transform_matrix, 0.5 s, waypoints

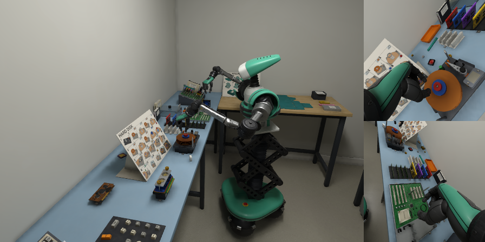R 334 -398 227, 0 0 -100, 87 50 0, 15, tips 15 26 124, 16 68 125, 6 44 75, -10 40 66, -21 39 60. L 581 245 143, 1 0 -100, -82 57 -1, 9, tips 15 -30 125, 15 -64 126, 6 -43 74, -10 -40 66, -21 -39 59. Base. Camera 619 1650 762, -2 -93 -37, -100 3 -2
right matrix: -0.500 0.866 -0.001 0.334 0.866 0.500 0.001 -0.398 0.001 0.000 -1.000 0.227; gripper: 0.015; thumb: 0.015 0.026 0.124; index: 0.016 0.068 0.125; middle: 0.006 0.044 0.075; ring: -0.010 0.040 0.066; little: -0.021 0.039 0.060
left matrix: -0.566 -0.824 0.012 0.581 -0.824 0.566 0.003 0.245 -0.010 -0.008 -1.000 0.143; gripper: 0.009; thumb: 0.015 -0.030 0.125; index: 0.015 -0.064 0.126; middle: 0.006 -0.043 0.074; ring: -0.010 -0.040 0.066; little: -0.021 -0.039 0.059
base: 0.000 0.000 0.000

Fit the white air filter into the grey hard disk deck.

right matrix: -0.500 0.866 -0.001 0.334 0.866 0.500 0.000 -0.398 0.001 -0.001 -1.000 0.227; gripper: 0.014; index: 0.015 0.067 0.125; middle: 0.007 0.043 0.074
left matrix: -0.974 -0.227 -0.003 0.555 -0.227 0.974 0.009 0.359 0.001 0.009 -1.000 0.116; gripper: 0.010
